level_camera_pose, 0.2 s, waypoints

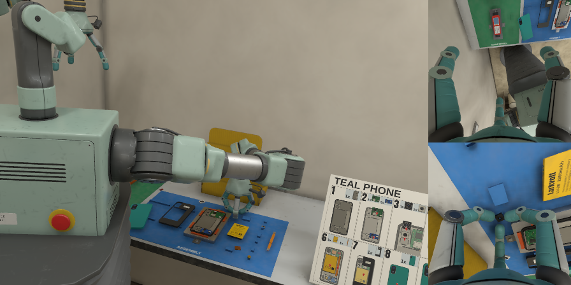R 127 663 1132, 0 100 0, -93 0 -36, 20, tips 0 -18 133, 16 9 132, -15 9 133. L -398 171 1110, 0 100 0, 100 0 7, 142, tips 0 82 147, 71 -41 147, -71 -41 147. Base. Camera 666, 2 33 94, 100 -7 0
R532666533500600500407500464020t500500500i500500500m500500500 L401543528500600500600500507142t500500500i500500500m500500500 B500500500

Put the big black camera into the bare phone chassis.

Ri499501500
